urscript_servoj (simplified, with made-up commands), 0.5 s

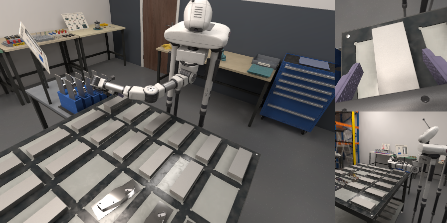R joints 20 85 83 69 52 105 98, 457 -471 101, -68 19 -71, 26 96 0, 96. Torso joints 677. Base. Camera 1493 233 820, -78 -23 -58, -32 95 6
servoj([0.3487, 1.4869, 1.4452, 1.2070, 0.9146, 1.8410, 1.7170])
rq_move(32)
set_torso([0.677])
set_base([0.000, 0.000, 0.0000])

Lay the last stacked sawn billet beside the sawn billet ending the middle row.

servoj([0.3479, 1.4156, 1.4894, 1.1970, 0.9802, 1.7963, 1.7734])
